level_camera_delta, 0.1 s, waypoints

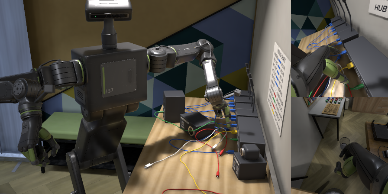R -269 505 840, 54 84 1, -33 22 -92, 8, tips 18 31 106, 18 64 108, 6 44 74, -10 40 66, -21 39 60. L 411 699 1530, 33 94 -5, -20 2 -98, 96, tips 15 11 123, 24 -105 125, 6 -106 126, -10 -41 66, -21 -39 60. Base. Camera 794, 0 35 94, 100 0 0

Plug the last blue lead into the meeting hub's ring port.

R500500501500501500499t500500500i500500499m500500500r500500500l501500499 L495505485500500500478t500484501i500515502m500512500r500500500l501500500 B500500499
